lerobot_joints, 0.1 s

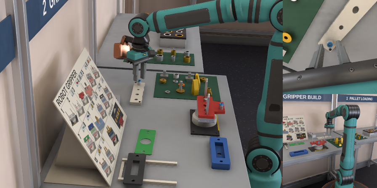R joints 22 -4 111 0 73 28, 561 -207 47, 0 0 -100, 77 64 0, 29. Camera 729 1506 798, -9 -90 -43, -100 9 3
{"j1.pos": 22.4, "j2.pos": -4.4, "j3.pos": 110.7, "j4.pos": -0.1, "j5.pos": 73.5, "j6.pos": 27.7, "grip.pos": 27}

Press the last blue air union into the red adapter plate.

{"j1.pos": 22.4, "j2.pos": -4.0, "j3.pos": 112.2, "j4.pos": -0.1, "j5.pos": 71.6, "j6.pos": 27.7, "grip.pos": 27}
